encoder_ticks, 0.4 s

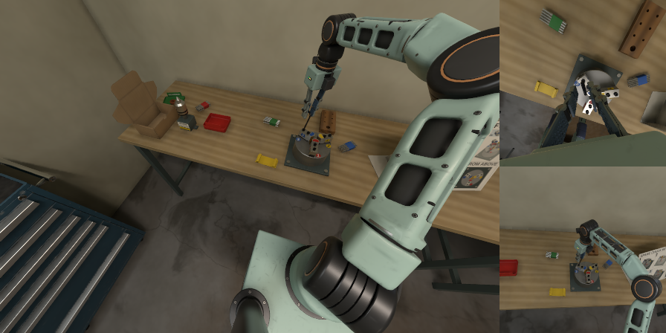R joints 22 50 57 73 -41 78 -4, 609 95 1057, 0 0 -100, 62 -79 0, 26. Torso joints 394. Base. Camera -13 156 1517, 52 17 -84, 31 -95 0
2294,2614,2698,2884,1578,2932,1999,26,394,0,0,2048

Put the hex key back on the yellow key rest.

2286,2570,2699,2888,1575,2947,2082,26,392,0,0,2048
